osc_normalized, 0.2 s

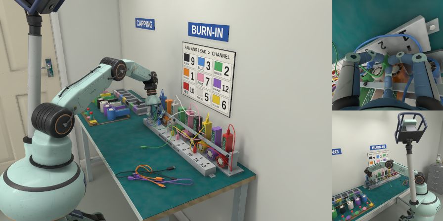R 542 259 49, -3 -31 -95, 88 44 -18, 11, tips 0 -16 132, 8 5 128, -11 9 133. Base. Camera -125 -1047 683, 46 81 -37, 87 -50 -1

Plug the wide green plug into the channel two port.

[0.002, 0.004, -0.007, -0.002, 0.001, 0.042, 1.00, 0.000, 0.026, -0.013, -0.025, -0.013, -0.019, 0.033, -0.018, -0.025, 0.000, 0.000, 0.000]
